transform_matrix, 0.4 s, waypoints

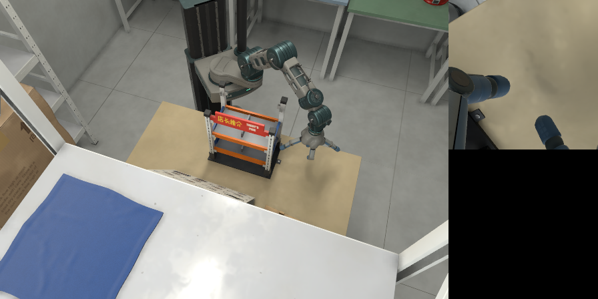R 634 187 114, 0 0 -100, 89 -45 0, 46, tips 0 -32 157, 126 0 136, 0 32 157, -124 0 137. Base. Camera 1277 -448 1481, -50 17 -85, 39 92 -4
matrix: 0.450 0.893 0.002 0.634 0.893 -0.450 0.001 0.187 0.002 0.001 -1.000 0.114; gripper: 0.046; thumb: 0.000 -0.032 0.157; index: 0.126 0.000 0.136; middle: 0.000 0.032 0.157; ring: -0.124 0.000 0.137
base: 0.000 0.000 0.000

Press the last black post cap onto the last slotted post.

matrix: 0.488 0.873 0.001 0.623 0.873 -0.488 0.000 0.159 0.000 0.001 -1.000 0.276; middle: 0.000 0.033 0.157; ring: -0.126 0.000 0.135
